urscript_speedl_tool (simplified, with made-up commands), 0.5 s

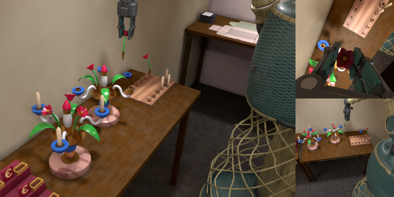R -59 516 1386, 0 100 0, 96 0 -28, 31. Base. Camera 885, 4 53 85, 100 -8 0

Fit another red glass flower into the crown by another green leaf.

speedl(in_tool([-0.182, 0.001, 0.059, 0.00, 0.02, 0.70]), a=5)
rq_move(253)
set_base([0.000, 0.000, 0.000])
